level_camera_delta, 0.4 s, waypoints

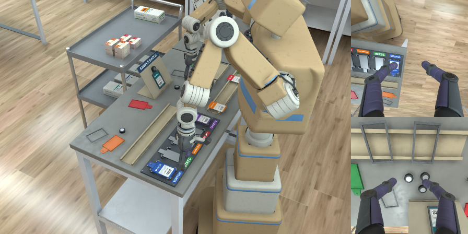R 79 1135 1619, 1 100 -1, -50 -1 -86, 57, tips 0 -37 146, 0 36 147. L 33 979 871, 0 100 0, -29 0 -96, 53, tips 0 35 146, 0 -35 147. Base. Camera 1204, 0 66 75, 100 0 0

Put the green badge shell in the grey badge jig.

R508502663501503501501t500500500i500500500 L500500500500500500499t500500500i500499500 B500500500
